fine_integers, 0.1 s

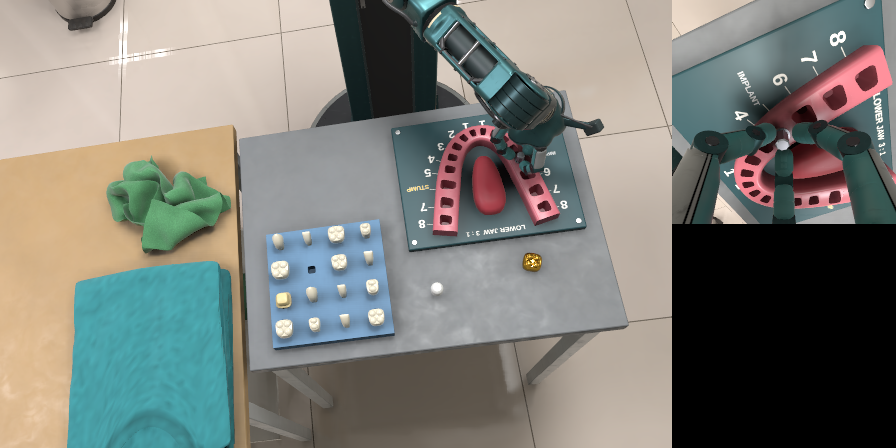R 333 245 59, 7 -5 -100, 71 -70 8, 19, tips 0 -18 152, 16 9 152, -16 9 152. Base. Camera 868 64 1110, -36 -13 -92, -3 99 -12
33324,24453,5928,28322,11900,664,1918,0,-1775,15208,1558,899,15187,-1554,897,15210,0,0,0

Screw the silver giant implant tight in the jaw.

33217,24481,6040,24215,17180,1842,1990,0,-1793,15209,1581,919,15199,-1544,905,15206,-2,-1,5
